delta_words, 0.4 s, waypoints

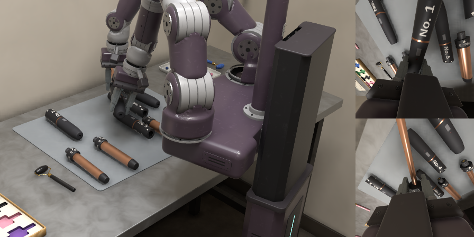R -140 853 1712, -3 100 -1, 98 3 19, 34. L -112 852 1563, -28 96 -7, 94 29 19, 34. Base. Camera 1814, 4 49 87, 100 -7 0

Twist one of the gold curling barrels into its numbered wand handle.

R left 1 down 1 away 5 tipaway 1 cw 1 tipright 7 close 34 L up 1 away 3 tipnear 1 cw 1 tipleft 7 close 34 B500500500
